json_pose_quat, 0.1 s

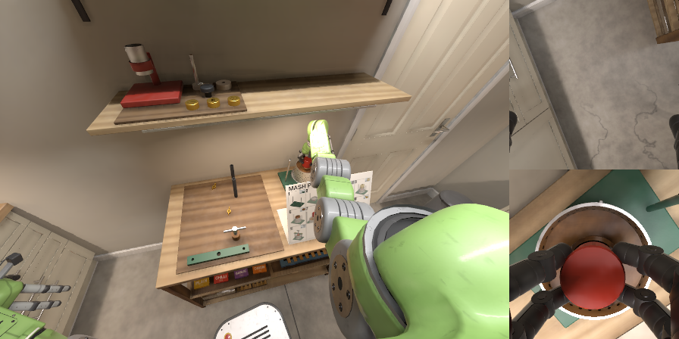R 657 -563 1021, 18 -17 -97, -70 -72 0, 30, tips 19 -24 145, 18 22 145, -18 22 145, -18 -24 146. L 421 539 1077, 27 6 -96, -49 -85 -19, 126, tips 18 74 147, 18 -74 147, -18 -74 147, -18 74 147. Base. Head -21 46. Camera 110 -29 1679, 65 -25 -72, -36 -93 0
{"right": {"position": [0.657, -0.563, 1.021], "rotation": [0.046, 0.919, -0.373, 0.119], "gripper": 0.030, "thumb": [0.019, -0.024, 0.145], "index": [0.018, 0.022, 0.145], "middle": [-0.018, 0.022, 0.145], "ring": [-0.018, -0.024, 0.146]}, "left": {"position": [0.421, 0.539, 1.077], "rotation": [0.067, -0.955, 0.263, -0.122], "gripper": 0.126, "thumb": [0.018, 0.074, 0.147], "index": [0.018, -0.074, 0.147], "middle": [-0.018, -0.074, 0.147], "ring": [-0.018, 0.074, 0.147]}, "base": [0.000, 0.000, 0.000], "head": [-0.366, 0.802]}

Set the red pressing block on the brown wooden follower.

{"right": {"position": [0.658, -0.562, 1.015], "gripper": 0.014, "thumb": [0.018, -0.009, 0.140], "index": [0.019, 0.001, 0.137], "middle": [-0.018, -0.001, 0.136], "ring": [-0.017, -0.001, 0.137]}}
